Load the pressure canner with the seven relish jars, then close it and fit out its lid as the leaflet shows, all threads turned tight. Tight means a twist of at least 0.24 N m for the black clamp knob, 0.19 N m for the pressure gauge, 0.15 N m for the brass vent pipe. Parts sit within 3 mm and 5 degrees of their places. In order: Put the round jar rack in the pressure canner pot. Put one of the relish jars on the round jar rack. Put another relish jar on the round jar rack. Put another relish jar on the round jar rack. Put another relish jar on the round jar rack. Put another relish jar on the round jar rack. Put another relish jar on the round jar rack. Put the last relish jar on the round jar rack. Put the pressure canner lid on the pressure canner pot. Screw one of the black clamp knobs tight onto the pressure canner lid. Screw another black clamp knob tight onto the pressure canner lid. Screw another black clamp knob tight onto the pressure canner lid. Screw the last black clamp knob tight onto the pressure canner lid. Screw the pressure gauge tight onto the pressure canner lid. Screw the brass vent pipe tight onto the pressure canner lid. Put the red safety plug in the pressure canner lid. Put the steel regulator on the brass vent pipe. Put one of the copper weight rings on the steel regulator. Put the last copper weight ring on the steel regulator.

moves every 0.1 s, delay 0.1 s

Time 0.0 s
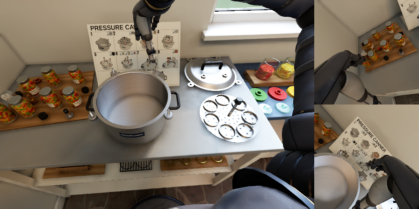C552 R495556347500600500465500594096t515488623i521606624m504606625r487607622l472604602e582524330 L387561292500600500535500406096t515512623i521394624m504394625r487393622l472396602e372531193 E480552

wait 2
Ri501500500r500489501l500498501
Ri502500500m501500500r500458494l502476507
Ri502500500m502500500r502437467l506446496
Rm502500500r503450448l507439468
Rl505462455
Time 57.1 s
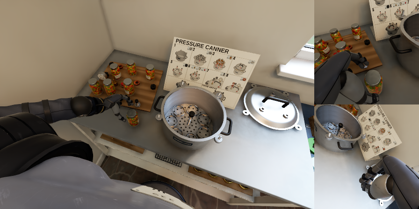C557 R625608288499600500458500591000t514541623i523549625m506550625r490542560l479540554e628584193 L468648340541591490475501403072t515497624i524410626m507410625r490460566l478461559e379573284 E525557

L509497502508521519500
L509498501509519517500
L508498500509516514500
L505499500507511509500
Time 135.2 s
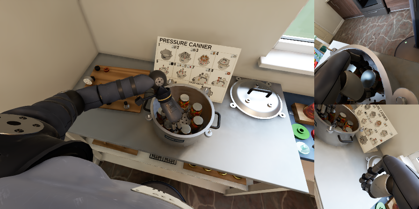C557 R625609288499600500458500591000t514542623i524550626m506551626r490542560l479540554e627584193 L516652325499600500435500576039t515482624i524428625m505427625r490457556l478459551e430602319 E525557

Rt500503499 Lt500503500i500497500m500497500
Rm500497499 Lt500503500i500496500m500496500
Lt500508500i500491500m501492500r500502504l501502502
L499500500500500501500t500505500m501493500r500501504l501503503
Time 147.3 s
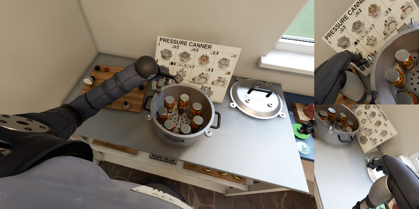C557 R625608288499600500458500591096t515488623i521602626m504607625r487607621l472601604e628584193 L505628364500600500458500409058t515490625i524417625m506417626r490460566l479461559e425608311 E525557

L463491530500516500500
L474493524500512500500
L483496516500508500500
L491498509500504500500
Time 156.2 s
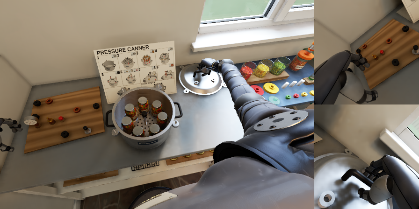C555 R573663431493597524473475593025t515527624i521567625m504566625r487566622l472569609e580601322 L375624302500600500525500403058t515490625i524417625m506417626r490460566l479461559e385596201 E470555

Rt500503500i500496500m500495500r500495500l500495500
Rt500503500i500496500m500495500r500495500l500495500
Rt500504500i500496500m500495500r500495500l500495500
Rt500504500i500496500m500495500r500495500l500495500
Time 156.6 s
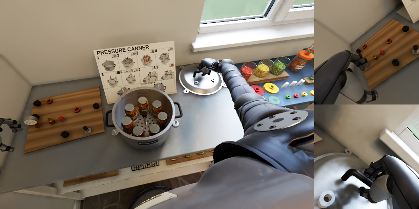C555 R573663431493597524473475593016t515530624i521562625m504559625r487560622l472562609e580601322 L375624302500600500525500403058t515490625i524417625m506417626r490460566l479461559e385596201 E470555

Rt500504500i500495500m500495500r500495500l500495500
Rt500504500i500495500m500495500r500495500l500495500
Rt500504500i500495500m500495500r500495500l500495500
Rt500504500i500495500l500497500
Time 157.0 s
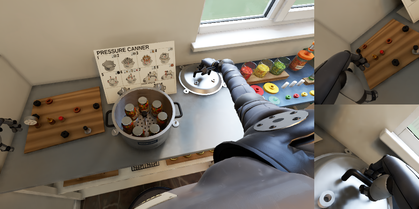C555 R573663431493597524473475593005t515535624i521556625m504553626r487553622l472556609e580601322 L375624302500600500525500403058t515490625i524417625m506417626r490460566l479461559e385596201 E470555

Rt500504500i500495500l501500500
R500496498t500507498i500496499m500498499r500496500l501498499
R501488496t502523490i499488494m501494497
R501481494t505537479i498479488m501490494r501494497
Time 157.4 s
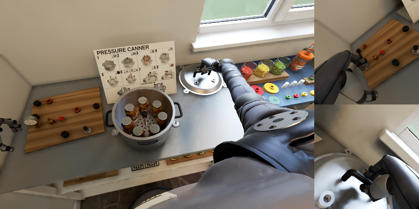C555 R573663430493597524473475593000t515537624i521554626m504550625r487551623l472555609e582602320 L375624302500600500525500403058t515490625i524417625m506417626r490460566l479461559e385596201 E470555

R502475491t506540476i498478488m501490494r502491496l501497499
R502473492t505540476i498479489m501490494r502493497
R501476493t504537478i498478489m501491495
Ri498477488
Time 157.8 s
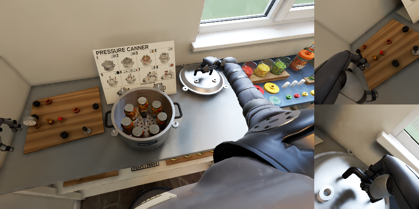C555 R573658427493597523473476593000t517541623i521553625m504547623r488548622l473553609e586602315 L375624302500600500525500403058t515490625i524417625m506417626r490460566l479461559e385596200 E470555

Ri498476488r500497498
hold
R500489495
R500481488
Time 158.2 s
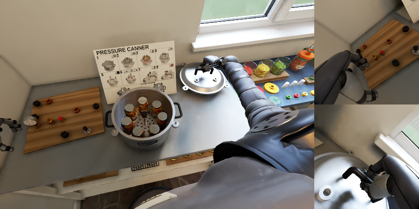C555 R574656426493597524473475593000t518540623i521553625m507546623r488547621l473553609e587602314 L375624302500600500525500403058t515490625i524417625m506417626r490460566l479461559e385596200 E470555

R500470477
R500460466
R500451459
R499446456500500500500
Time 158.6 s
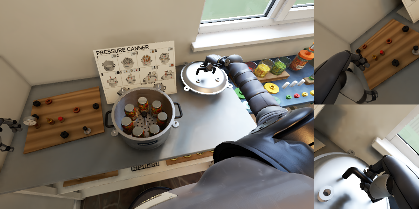C555 R574648419493597524474475593000t518540623i521553625m507546623r487547621l473553609e596602306 L375624302500600500525500403058t515490625i524417625m506417626r490460566l479461559e385596200 E470555

R496445454
R490446453e520496469
R480450454e511501474
R468456457500499500500e505503482
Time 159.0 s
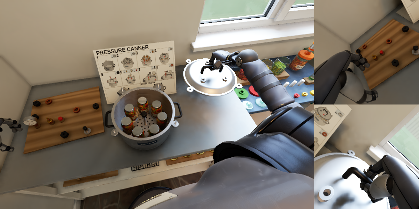C555 R572629401493597524474475593000t518540623i521553625m507546623r487547621l473553609e608599292 L375624302500600500525500403058t515490625i524417625m506417626r490460566l479461559e385596201 E470555

R457464461m498491494l501499500e500504491
R448473467500499500500e493508502
R442480473501498500500e488509510
R439484476t503537478i498476487m500493496e484510518
